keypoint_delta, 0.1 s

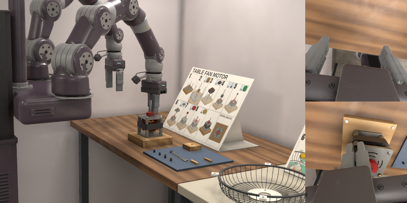R 11 383 1857, 0 100 0, 74 0 -67, 7. L -161 321 2059, 0 100 0, 49 0 -87, 94. Base. Camera 493, 0 18 98, 100 -2 0

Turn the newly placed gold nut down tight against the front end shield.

R499500500514499501487500499 L500500500 B500500500
